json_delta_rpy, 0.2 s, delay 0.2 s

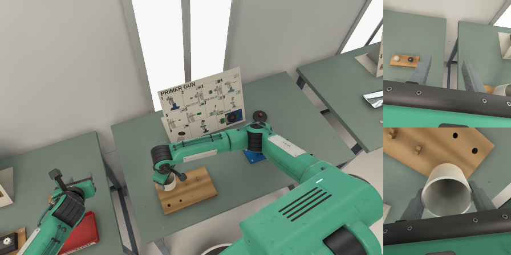R 537 52 122, 0 0 -100, -53 85 0, 73. L 616 324 337, 74 -20 -64, -27 -96 0, 53. Base. Camera 114 189 1180, 46 -29 -84, -55 -84 -1

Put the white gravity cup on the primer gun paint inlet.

{"right": {"position": {"x": -0.3, "y": -0.5, "z": 8.7}, "grip": 0.57}}
